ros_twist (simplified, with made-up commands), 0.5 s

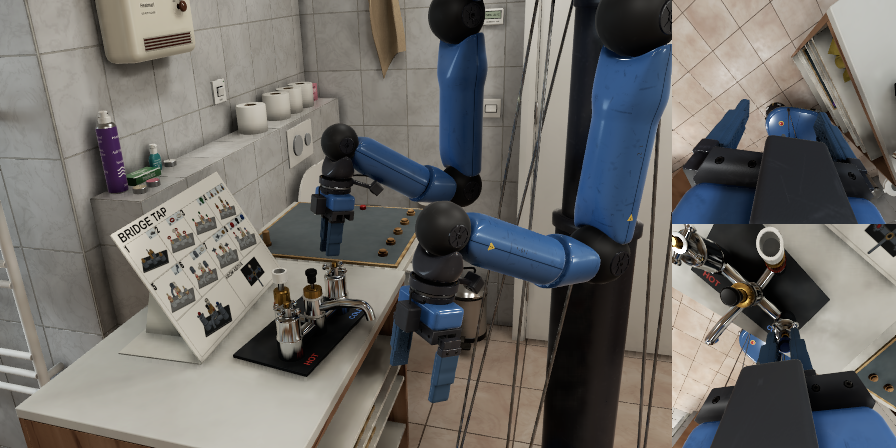R 394 -228 1060, 17 -1 -99, -2 -100 0, 20. L 464 215 1033, 20 0 -98, 0 -100 0, 94. Base. Camera 875 862 1564, -39 -85 -36, -90 44 -7

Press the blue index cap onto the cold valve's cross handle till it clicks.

right_twist: {linear: {x: -0.001, y: 0.001, z: -0.031}, angular: {x: 0.00, y: 0.00, z: 0.00}}
right_gripper: {position: 0.010}
left_twist: {linear: {x: 0.000, y: 0.000, z: 0.000}, angular: {x: 0.00, y: 0.00, z: 0.00}}
left_gripper: {position: 0.094}
cmd_vel: {linear: {x: 0.000, y: 0.000}, angular: {z: 0.000}}
